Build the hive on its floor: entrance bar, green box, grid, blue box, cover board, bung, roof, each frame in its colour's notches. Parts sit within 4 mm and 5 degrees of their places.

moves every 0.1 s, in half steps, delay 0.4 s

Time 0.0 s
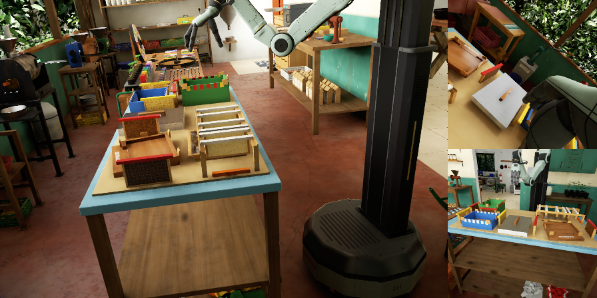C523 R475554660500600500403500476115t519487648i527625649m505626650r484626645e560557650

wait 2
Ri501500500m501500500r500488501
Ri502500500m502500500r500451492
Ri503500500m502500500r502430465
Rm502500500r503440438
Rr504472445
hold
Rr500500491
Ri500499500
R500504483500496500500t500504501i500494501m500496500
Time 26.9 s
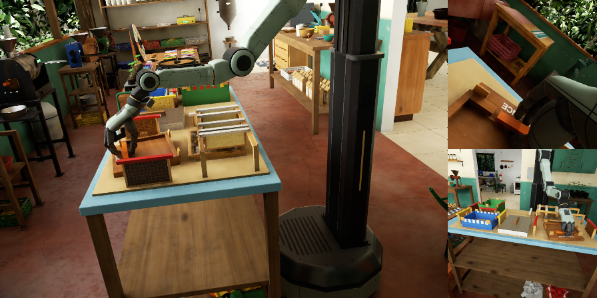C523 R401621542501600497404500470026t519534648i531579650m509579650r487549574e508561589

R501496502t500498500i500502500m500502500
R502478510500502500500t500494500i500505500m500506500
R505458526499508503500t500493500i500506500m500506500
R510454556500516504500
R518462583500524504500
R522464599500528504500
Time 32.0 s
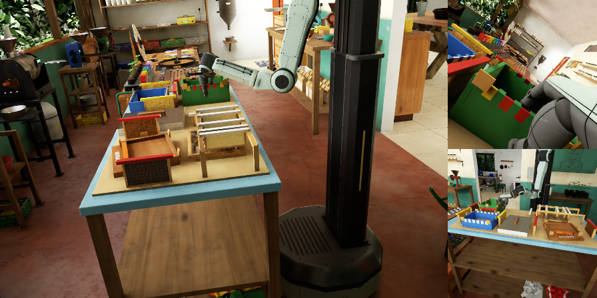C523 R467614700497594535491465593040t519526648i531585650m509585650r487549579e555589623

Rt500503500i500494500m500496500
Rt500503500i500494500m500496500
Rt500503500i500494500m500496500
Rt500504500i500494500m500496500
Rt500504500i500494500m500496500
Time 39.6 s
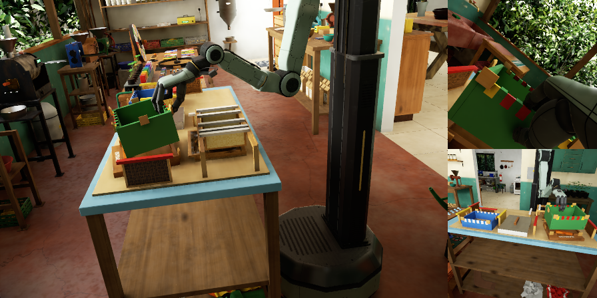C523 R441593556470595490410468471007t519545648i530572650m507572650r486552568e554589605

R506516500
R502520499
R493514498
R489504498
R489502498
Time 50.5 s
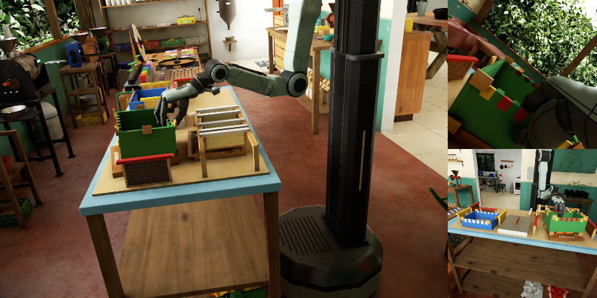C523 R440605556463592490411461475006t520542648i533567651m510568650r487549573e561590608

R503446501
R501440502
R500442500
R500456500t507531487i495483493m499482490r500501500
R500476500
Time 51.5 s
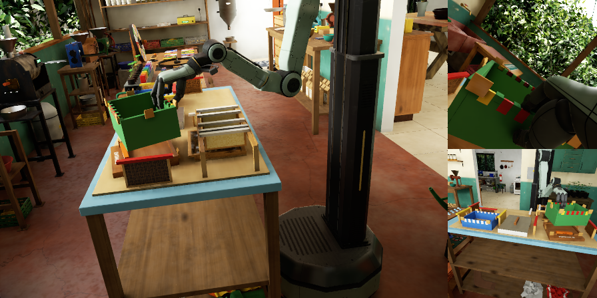C523 R440588555463593490411462475007t517542648i532566650m508570651r487552567e554589605

R509484552
R515476580
R519474597
R522478605
R525486606
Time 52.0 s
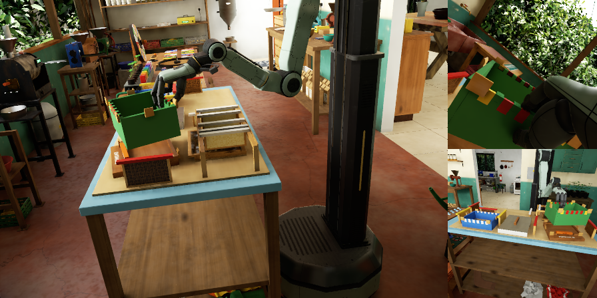C523 R440588557463592490411462475007t517542648i532566650m508570651r487552567e555589606

R528488605497500503500
R530490604
R533490605t509531487
R532492603
R534494603
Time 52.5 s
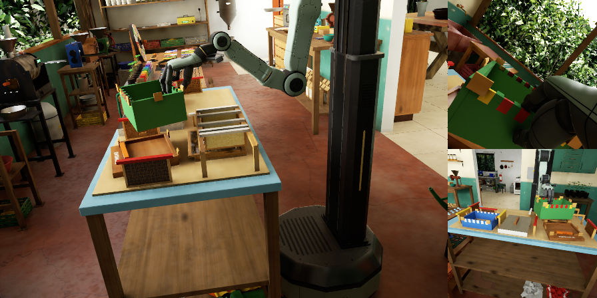C523 R445583583462592489411461475007t518542648i532566650m508570651r487552567e562591613

R538496601
R540498602
R542498602499502503500
R544498601
R545500598498500501500
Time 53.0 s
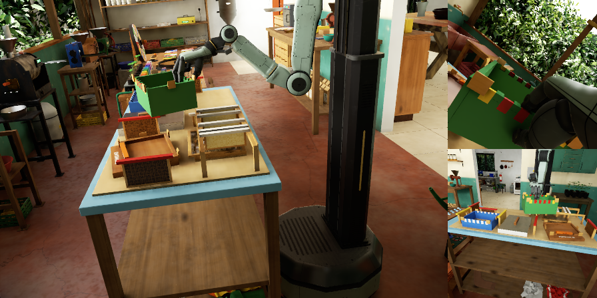C523 R454581611462592488412460475007t518542648i532566651m508570650r487552567e569592617

R547502598
R549504597
R551504596499500503500
R553504596
R553512591
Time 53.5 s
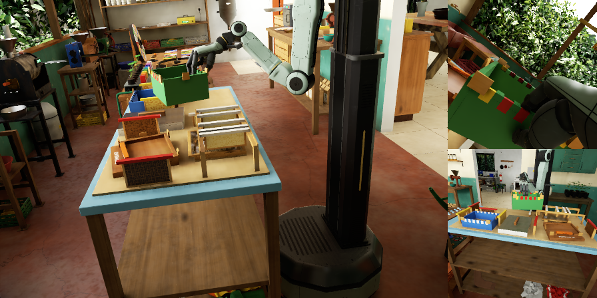C523 R464581636461591488412459476007t519542648i532566651m508569650r487552567e571592619

R553526585498500501500
R546554572
R540576560t509532487i495481492m499482490
R533584549
R531578544
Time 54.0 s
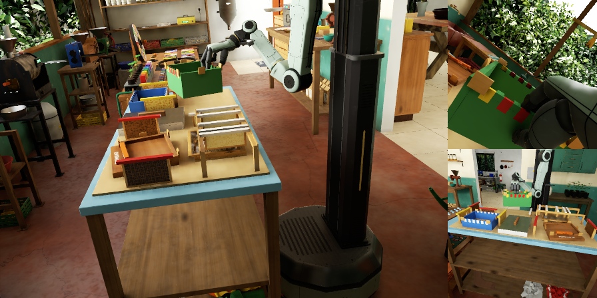C523 R479583665460591487412458476007t519542648i532566651m508569650r487552567e569591626

R525560533
R517538523
R509518512
hold
hold
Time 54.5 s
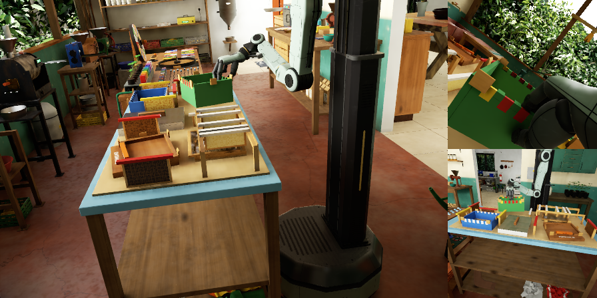C523 R490602681460591486412458476007t520541648i531567651m511569650r487552567e571591627

hold
R502498499501496502500
R500500500503492503500
R498502501503490503500
R500502500503490503500
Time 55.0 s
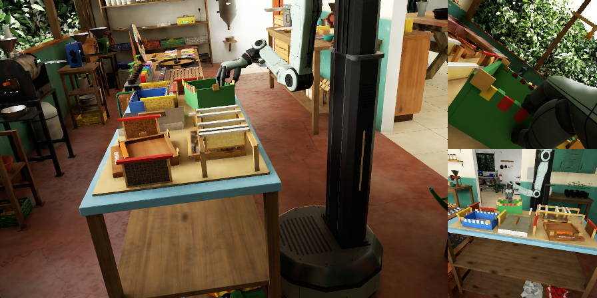C523 R492608684461591486412459476007t520541648i531567651m511568650r487552567e572591627

R500506500503492501500
R500512500503494501500
R500518500
R502522499500498500500t506525491i497486494m497486492
R502512499500500500500t502508498i499495499m499495498
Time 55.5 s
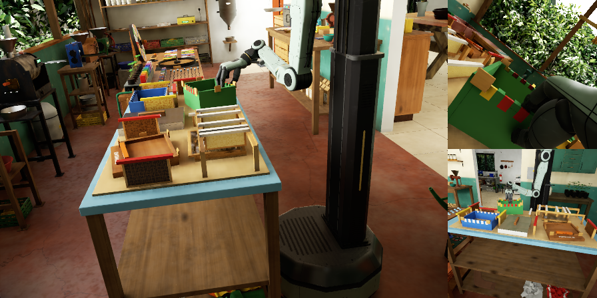C523 R492609684462591487414460469007t520541648i531567651m511568650r487552567e571591629

R500502500t500499500i500501500m500501500
hold
Rt500499500
Ri499500500m500500499
Rt500498499i499503499m500503499
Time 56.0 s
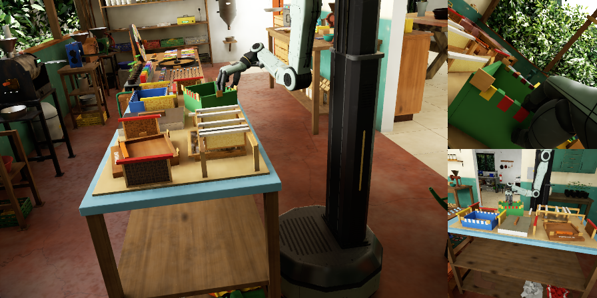C523 R492614684464592487414461466007t520541648i532567651m511568650r487552567e570591630

Rt500494499i500509499m500507499r500498503
Rt500490500i500512499m499511500r500497507
Rt500490500i500512499m498510500r500497508
Rt500492500i500509500m498508500r500499507
Rt500497500i500505500r500500505
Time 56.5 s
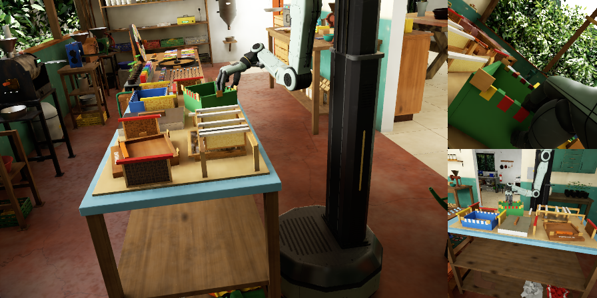C523 R492614684463592487414461466013t520538649i531569651m511571650r487552567e570591629

Rr500500504
hold
hold
hold
R500474500i500499500
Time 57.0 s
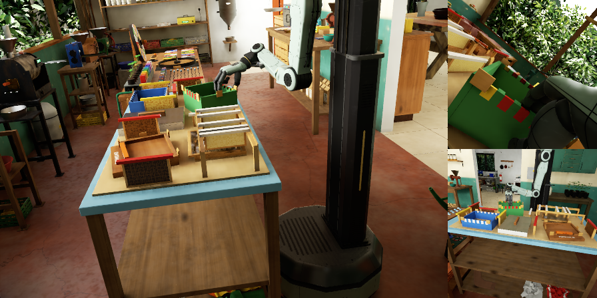C523 R492614684463592487415461466039t520527648i531585650m509584649r487549577e570591629

R500448500
R500432500
R499424498t500501500m499499500
R490418491t499500500i500501500m499500500
R477422479502500499500t500508499i499497499m500497499r500500499
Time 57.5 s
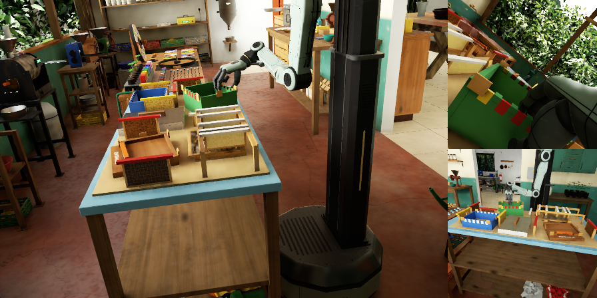C523 R492612684463592487415461466039t520527648i531585650m509585650r487549580e570591630

R453450455503500497500t500501500i500499500m500499500r500499500
R431478434504502494500i500501500m500501500r500500501
R422492422504502492500t501510498i500496499m500495499r500500499
R423494420504502494500t500499501i500500501m500500501r500501500
R426494421503500497500t500502500i500499500m500499500
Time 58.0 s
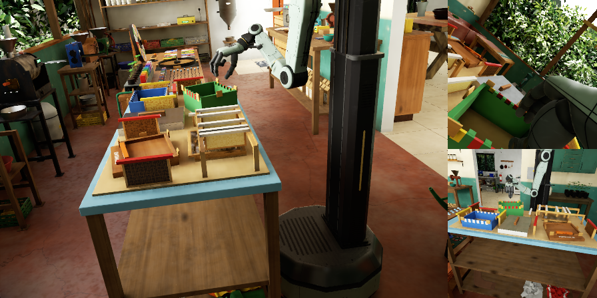C523 R488590681463592489414462466034t520530648i530583649m508583649r487549579e567590635

R426494421503500497500t500511497i499494499m500494498r500500498
R427494418504502494500t500498500i500499500m500499500r500499500
R428494416504502494500m500501501
R430498415503502497500
R431500413503502497500
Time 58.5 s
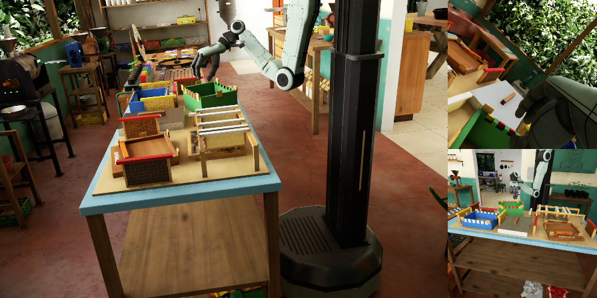C523 R468587660470595492411469465030t520533648i531582650m508582649r487549579e562590630

R433504412504502494500
R435510411504500494500
R435514411503500497500
R437516411503502497500
R440516409504502494500
